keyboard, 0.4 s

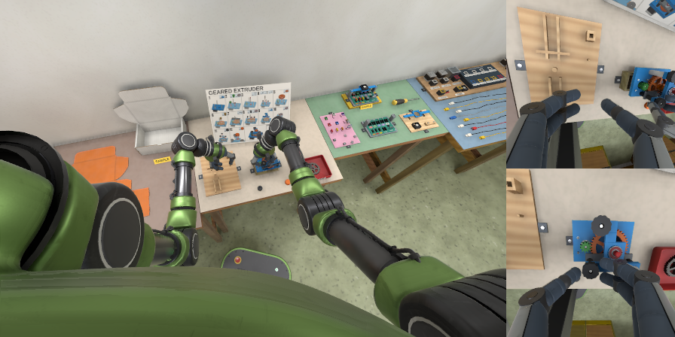R 49 844 453, 4 100 2, 93 -4 36, 26, tips 0 -23 145, 12 21 147, -12 20 146. L -123 824 435, 23 97 6, 94 -24 23, 29, tips 0 24 145, 12 -23 146, -12 -23 146. Base. Head 13 63. Camera 962, 0 89 45, 100 0 0

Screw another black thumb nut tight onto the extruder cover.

R> f2 q40 x4 thumb 0 4 0 index 0 -5 0 middle 0 -4 1 L> x1
